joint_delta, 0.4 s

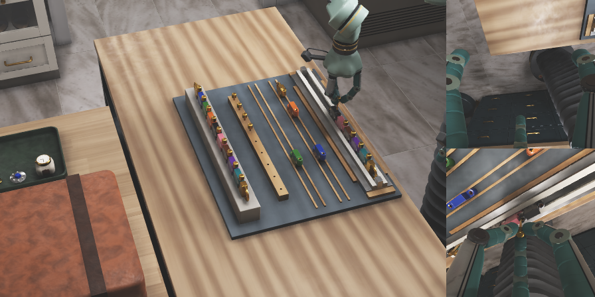R joints 94 71 -95 130 -124 108 17, 360 -334 999, 0 0 -100, -99 -13 0, 7, tips 0 -12 146, 10 6 146, -10 5 147. L joints 112 30 -92 87 -115 124 -74, 519 152 1176, 0 0 -100, 0 -100 0, 142, tips 0 82 147, 71 -41 147, -71 -41 147. Torso joints 411. Base. Camera 1487 592 2136, -46 -57 -67, -77 64 -2

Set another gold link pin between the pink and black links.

R498502502508503501505493t500509495i487493492m513493492 B500500500
